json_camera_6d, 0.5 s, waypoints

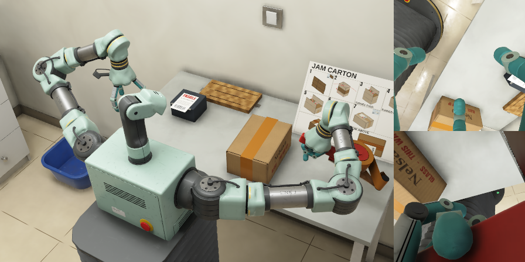R 372 98 1709, -25 64 73, -5 74 -67, 29, tips 0 1 135, -25 -14 89, 31 -21 68. L -253 -113 1809, 7 75 66, -48 -55 68, 94, tips 0 55 147, 47 -27 147, -48 -28 147. Base. Camera 1380, -7 -75 -65
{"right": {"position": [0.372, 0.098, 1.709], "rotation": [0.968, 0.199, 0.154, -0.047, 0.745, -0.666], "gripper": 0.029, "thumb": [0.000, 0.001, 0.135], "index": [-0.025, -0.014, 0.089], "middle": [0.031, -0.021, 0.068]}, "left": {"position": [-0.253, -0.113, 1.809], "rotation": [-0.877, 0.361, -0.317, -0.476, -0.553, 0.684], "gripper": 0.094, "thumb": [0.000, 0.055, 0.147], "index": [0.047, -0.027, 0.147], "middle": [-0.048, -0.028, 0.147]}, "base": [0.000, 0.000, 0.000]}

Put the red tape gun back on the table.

{"right": {"position": [0.374, 0.125, 1.732], "rotation": [0.972, 0.186, 0.141, -0.045, 0.741, -0.669], "gripper": 0.013, "thumb": [0.000, 0.000, 0.136], "index": [0.011, 0.019, 0.022], "middle": [-0.022, 0.003, 0.020]}, "left": {"position": [-0.222, -0.121, 1.829], "rotation": [-0.953, 0.079, 0.292, 0.202, -0.549, 0.811], "gripper": 0.057, "thumb": [0.000, 0.035, 0.147], "index": [0.028, -0.016, 0.147], "middle": [-0.031, -0.018, 0.147]}, "base": [0.000, 0.000, 0.000]}
